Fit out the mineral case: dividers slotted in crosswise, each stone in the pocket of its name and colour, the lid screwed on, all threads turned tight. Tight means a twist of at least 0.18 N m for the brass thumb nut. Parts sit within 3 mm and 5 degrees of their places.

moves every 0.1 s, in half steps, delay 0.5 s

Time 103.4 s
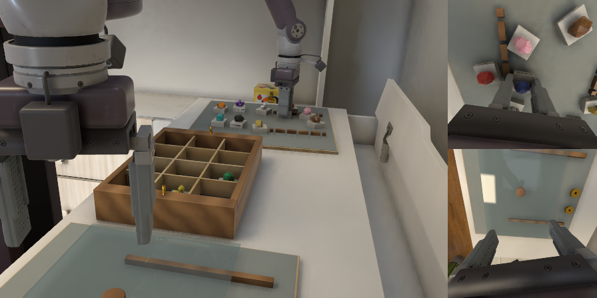C522 R468549326500600500600500505094e451431354 L545582540500600500463500407035e504469526

L455478416499560502500
L450490402499570502500
L443496396497576501500
L441500395497578501500
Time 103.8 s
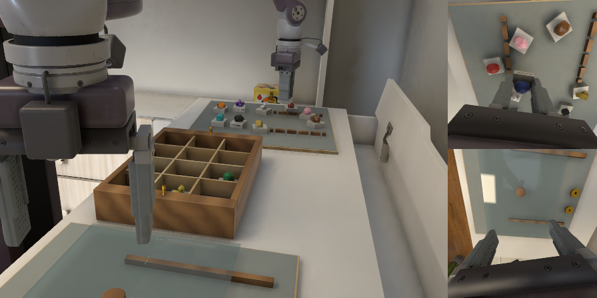C522 R467549326500600500600500505094e451431354 L544569537501600500457501410035e501456524

L442500393498578499500
L442498393498578499500
L444498394499578502500
L444500394499578502500
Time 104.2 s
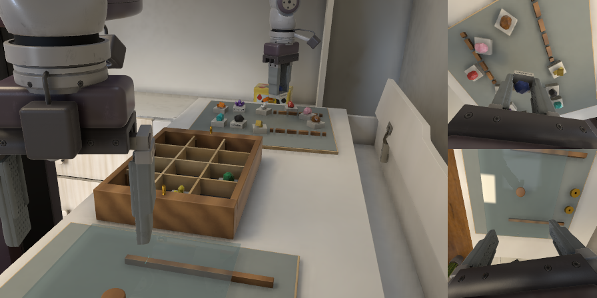C522 R467549326500600500600500505094e451431354 L535565519500600501421501438035e498448511

Re501500498 L444500394497578501500e468498429
L443500396497578501500
L444498394497578501500
L442500393497578501500
